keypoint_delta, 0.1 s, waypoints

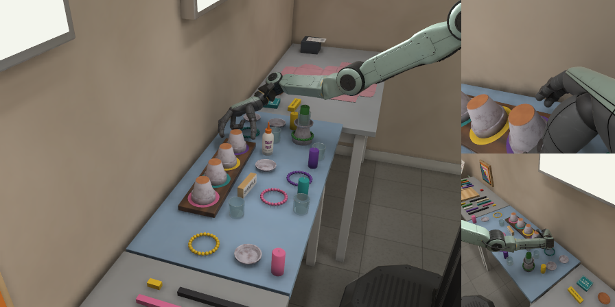R 19 807 1464, -15 68 -71, -98 -1 19, 102, tips 20 -5 149, 31 117 150, 8 116 150, -13 48 80. Base. Camera 1699, 0 52 85, 100 1 0

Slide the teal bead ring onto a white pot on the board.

R503484523520532541508532527t500499500i500500500m500501500r500501499 B500500500
